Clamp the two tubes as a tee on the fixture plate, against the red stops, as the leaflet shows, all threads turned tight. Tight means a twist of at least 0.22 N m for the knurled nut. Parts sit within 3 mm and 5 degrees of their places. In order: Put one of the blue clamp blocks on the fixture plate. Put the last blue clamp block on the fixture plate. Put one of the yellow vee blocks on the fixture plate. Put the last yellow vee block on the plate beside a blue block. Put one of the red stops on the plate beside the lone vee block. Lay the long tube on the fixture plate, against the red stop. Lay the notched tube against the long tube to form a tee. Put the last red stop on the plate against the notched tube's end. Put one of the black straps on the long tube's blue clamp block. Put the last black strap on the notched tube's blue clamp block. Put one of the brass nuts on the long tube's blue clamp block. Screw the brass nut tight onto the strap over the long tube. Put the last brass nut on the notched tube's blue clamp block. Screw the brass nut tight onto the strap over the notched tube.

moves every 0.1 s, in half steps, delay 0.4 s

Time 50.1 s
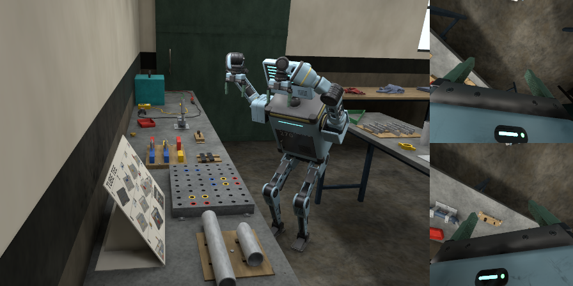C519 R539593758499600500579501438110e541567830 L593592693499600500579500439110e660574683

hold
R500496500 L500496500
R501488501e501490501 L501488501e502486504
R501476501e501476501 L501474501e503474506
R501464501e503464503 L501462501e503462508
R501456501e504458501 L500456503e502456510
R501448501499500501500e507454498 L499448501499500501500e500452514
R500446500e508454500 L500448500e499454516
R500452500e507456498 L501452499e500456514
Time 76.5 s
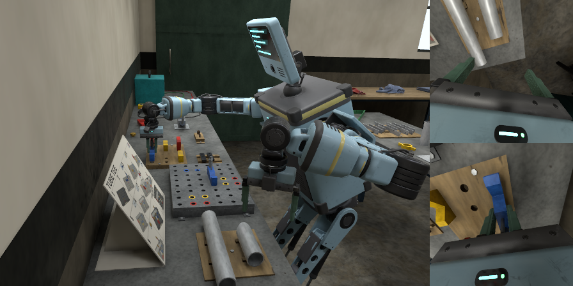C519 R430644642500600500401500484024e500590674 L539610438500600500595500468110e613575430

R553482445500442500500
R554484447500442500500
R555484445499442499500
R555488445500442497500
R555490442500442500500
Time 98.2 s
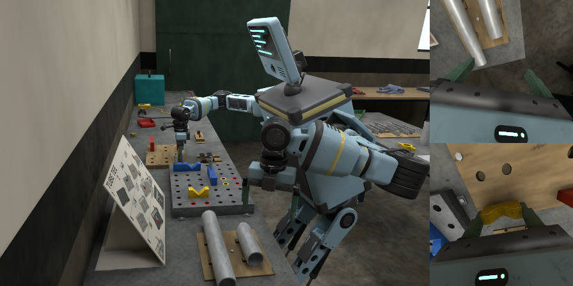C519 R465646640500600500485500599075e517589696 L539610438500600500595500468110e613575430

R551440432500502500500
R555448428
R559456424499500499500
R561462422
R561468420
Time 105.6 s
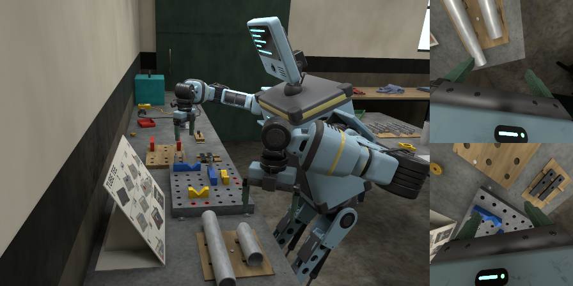C519 R470619623500600499559500581094e508580687 L539610438500600500595500468110e613574430

R425514578501536501500
R427518577500536500500
R425516575500536503500
R427520577500536503500
R429522574501534501500
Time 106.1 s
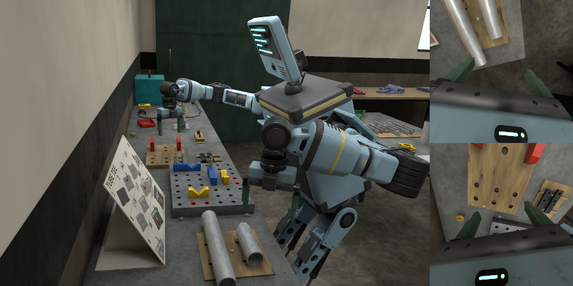C519 R448622647500600500585500553094e511580689 L539610438500600500595500468110e613574430

R435524565501526501500
R443526554501516501500
R460528539501508501500
R475530523
R487526510
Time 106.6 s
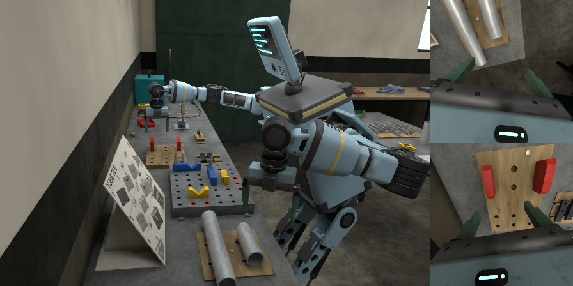C519 R432627666500600500597500526094e507581684 L539610438500600500595500468110e613574430

R493518502
R497510500
R499504499
hold
hold
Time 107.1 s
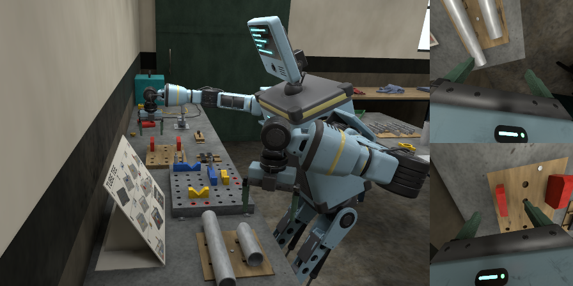C519 R424635674500600500598500520094e501583675 L539610438500600500595500468110e613574430

R500500500
R500502500500502500460
R504510501500508500460
R509518503499512499460
R506530503499510499466
R503536500
R501534499
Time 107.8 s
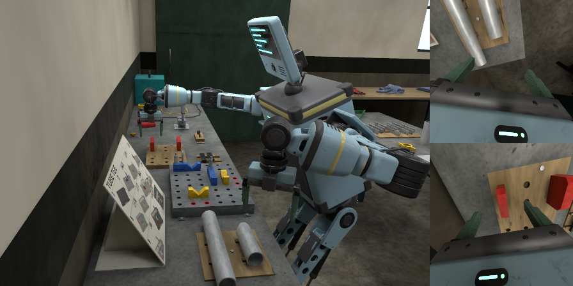C519 R424635674500600500598500520086e501584675 L539610438500600500595500468110e613574430

R500526500
hold
hold
R500500500
hold
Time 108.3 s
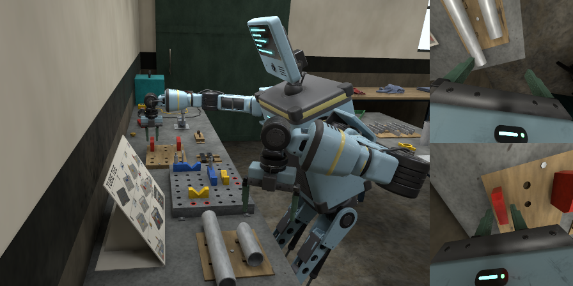C519 R425643674500600500599500514038e502588676 L539610438500600500595500468110e613574430

R500500500500500500462
R500500500
hold
hold
R500496500
R500478500
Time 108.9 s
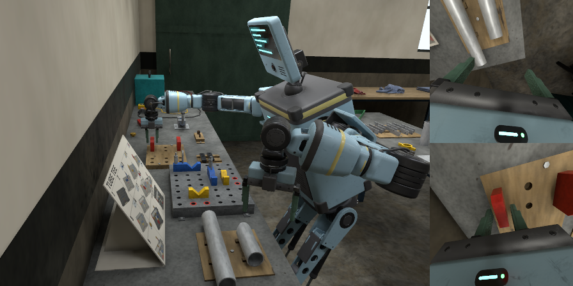C519 R425644674500600500599500514026e502588676 L539610438500600500595500468110e613574430

R500452500
R500422500
R501404499
R503396494
R507398484
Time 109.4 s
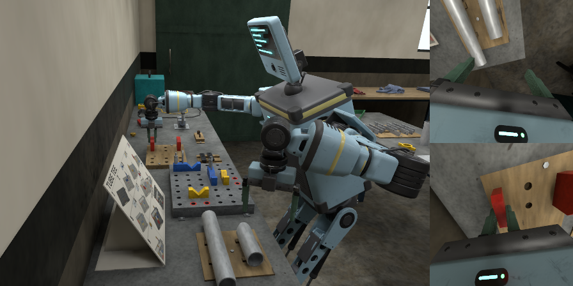C519 R425642674501600500599500514020e502586677 L539610438500600500595500468110e613574430

R520424453501494501500
R537454421501486501500e516484527
R545474407500478500500
R547482401499472499500
R546486400499470499500
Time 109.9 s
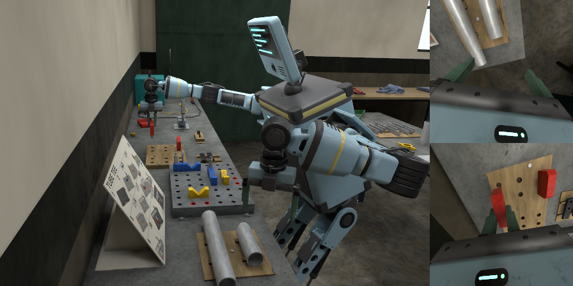C519 R426617672500600500599500514020e502576677 L539610438500600500595500468110e613574430

R547492399499468499500
R547494399499466499500
R547494399500466500500
R547496399500466500500
R546496400499468499500e482490466
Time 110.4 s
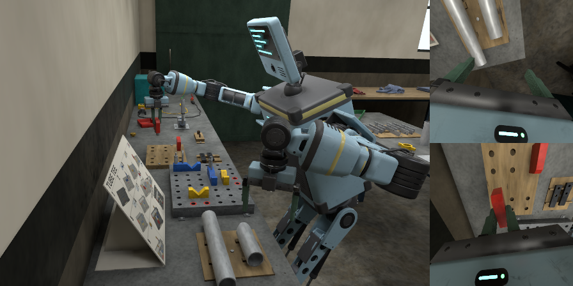C519 R437611646499600500593500536020e504575680 L539610438500600500595500468110e613575430

R546496400499468499500
R547496399500466500500
R547502401500468500500
R546500400500468500500
R545500401500468500500
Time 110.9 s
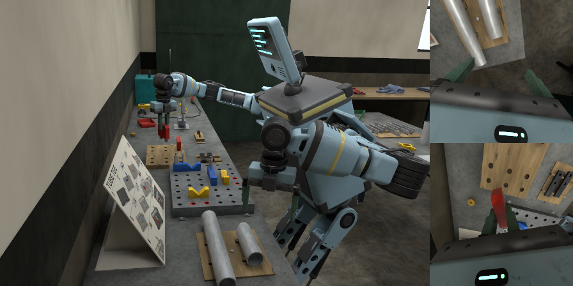C519 R449610619500600500578500563020e500574672 L539610438500600500595500468110e613574430

R546500400500466500500
R547502401499466499500
R547504401499468499500
R545506401500468500500
R546506400499468501500e491492420
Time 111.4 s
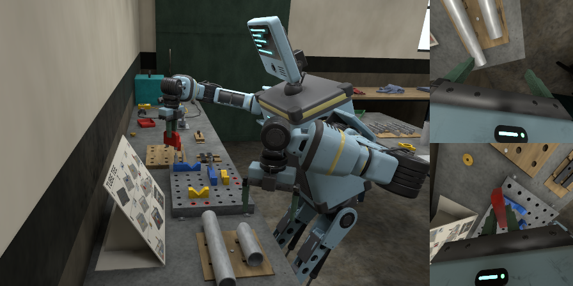C519 R461610592499600501555500584020e494574657 L539610438500600500595500468110e613574430

R546508403499468501500
R546508403500468500500
R545510401500468500500
R546516403500468500500
R546518403499468501500
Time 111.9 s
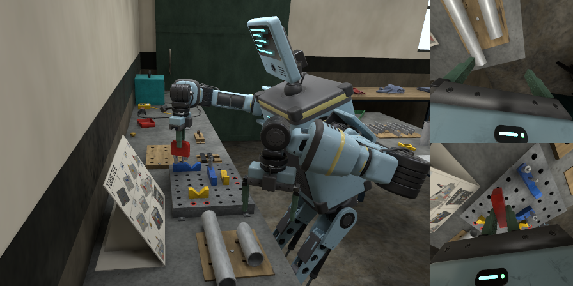C519 R473612565499600500527500596020e490573636 L539610438500600500595500468110e613575430

R545522404499470501500
R543530409500476500500
R538538417500484500500
R526550444
R514558471497498500500
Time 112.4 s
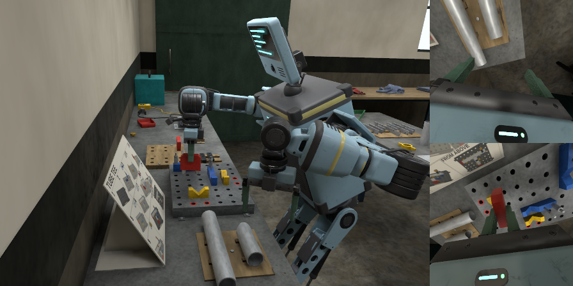C519 R485616538499600500497500600020e494575611 L539610438500600500595500468110e613575430

R503552491
R500540500500500500500
R499524501
R500512500
R500504500
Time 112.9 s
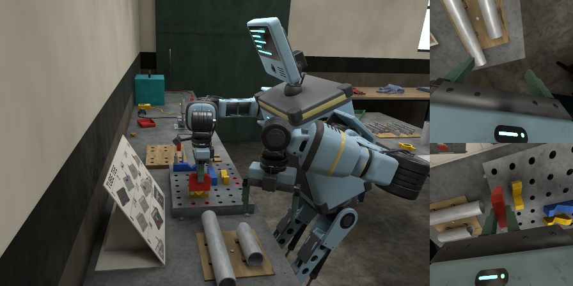C519 R492628523499600500487500599020e498580599 L539610438500600500595500468110e613575430

hold
hold
R501498501
hold
hold
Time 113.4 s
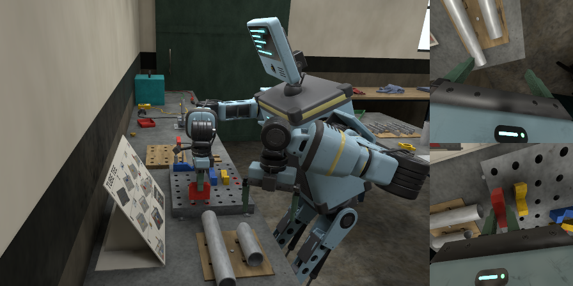C519 R492634523499600500487500599020e498583599 L539610438500600500595500468110e613575430

hold
R503500500499498499500
R507500501500498497500
R507504501
R503506500
R500508500
R500508500
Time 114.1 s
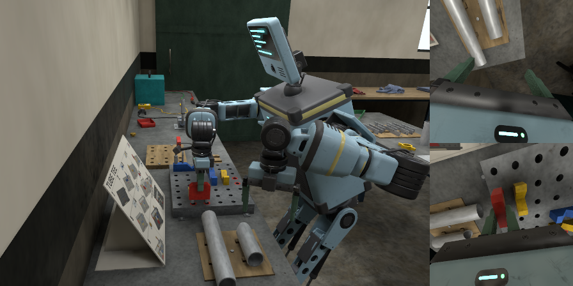C519 R492634523499600499486501599020e497583600 L539610438500600500595500468110e613575430

R500510500
R500508500
R500508500
R500508500
R500508500
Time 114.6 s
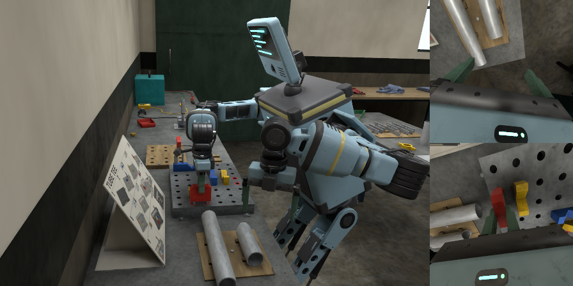C519 R493637523500600500486500599020e498585600 L539610438500600500595500468110e613575430

R500508500
hold
hold
hold
R500498500
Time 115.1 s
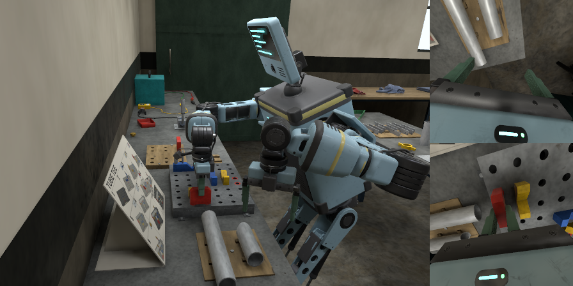C519 R493639523500600500486500599020e498586599 L539610438500600500595500468110e613575430

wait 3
R500500500500500500518 L500500500500500500460
L500500500500500500460
L500500500500500500463
hold
hold
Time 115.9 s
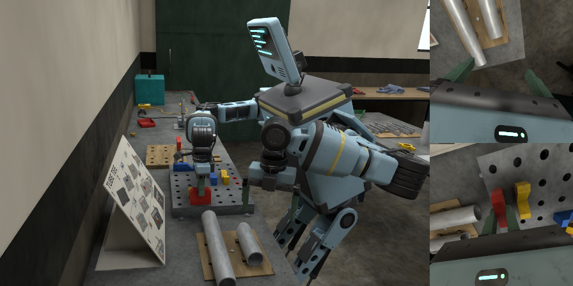C519 R493639523500600500486500599026e498586599 L539610438500600500595500468106e613575430

hold
R500494500 L496500504
R500478500 L485502516500498500500
R499458507 L470506532500492500500
R495444523 L457512545500484500500
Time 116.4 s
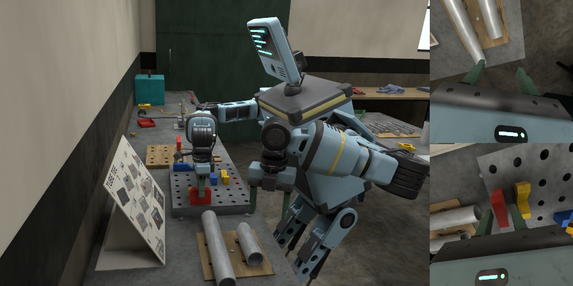C519 R493639523500600500486500599038e498586599 L539610438500600500595500468069e613575430

R488442544 L447518555500478500500
R483456572 L440528562500474500500
R479470594 L435534565500472500500e429472510
R477480605500498500500 L434540566500470500500e427476513
R475484604 L438542562501470501500e427486516
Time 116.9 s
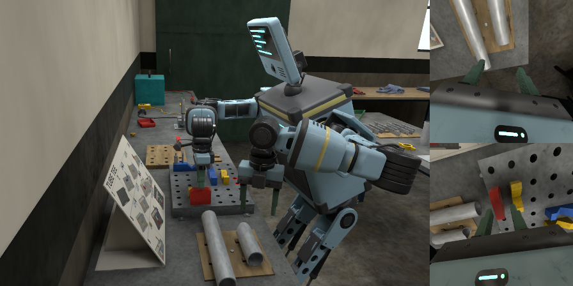C519 R492628528500600500486500599038e496580604 L531612447500600500598500478069e604570430

R475488604 L445548558501472501500e431494517
R475488604 L450548549501474501500e434494520
R477494605501498499500 L461546540500480500500
R477494605 L471540530500486500500
R477494605 L482536519
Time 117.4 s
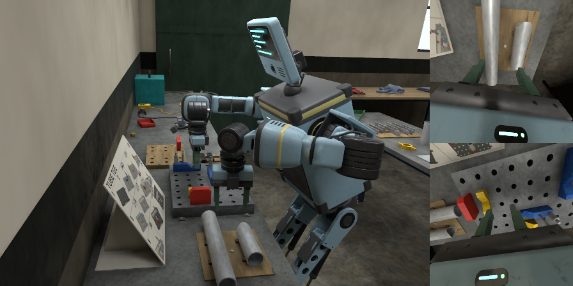C519 R486622554499600499485501599038e490579631 L514623464500600500600500505069e584566434

R477494602 L492528509
R477496602 L499518501
R477498605500498500500 L500510500
R475498607 L500504500
R474500605 L500502500
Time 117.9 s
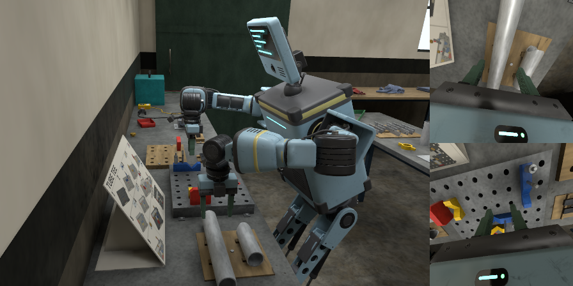C519 R480621583500600499484501599038e493580657 L507634472501600500599499515069e574567437

R475500604503498500500
R475502604e548496574 L500500500500498500500
R475504604
R475504604500500500500
R475506604500498500500 L500500500
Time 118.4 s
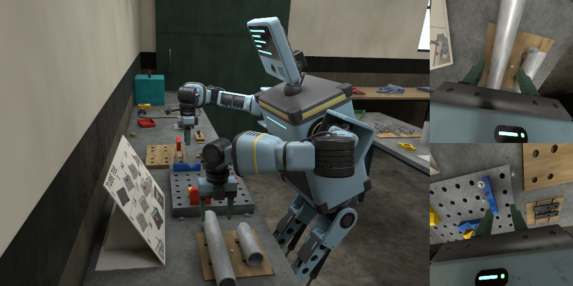C519 R474620611500600499482501598038e504581681 L507635472500600500599500515069e574568437

R475506604
R475508604
R477510602
R475514604
R477518602500498500500
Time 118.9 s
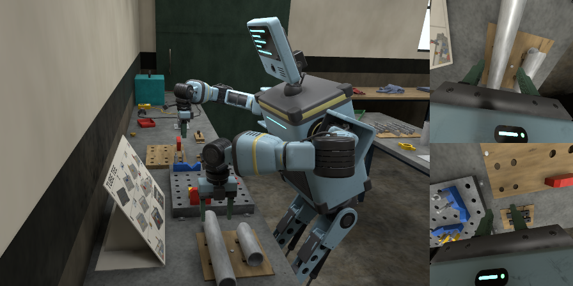C519 R468622640500600499481501598038e518582697 L507635472500600500599500516069e574568437

R477522597
R478526590
R482532577
R487534554501500501500
R494534530
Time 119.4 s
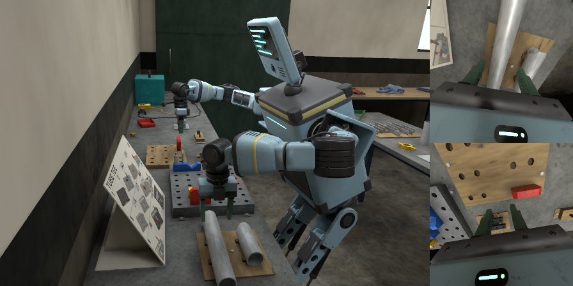C519 R462626667500600499480501598038e528583705 L507635472500600500599500516069e574568437

R497530514
R499520504
R500512500
hold
R500502500
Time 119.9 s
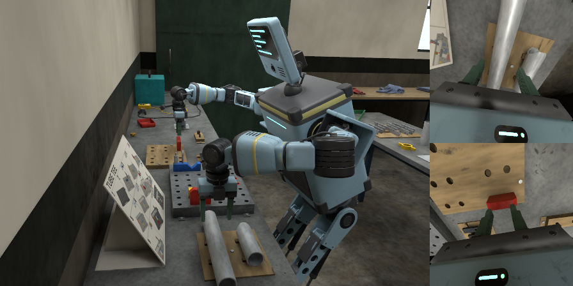C519 R460634680500600500480500598038e531585707 L507635471500600500599500516069e574568437

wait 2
L501514496
L500532492
L500550489500502500500
L498560487500502503500
L500562492
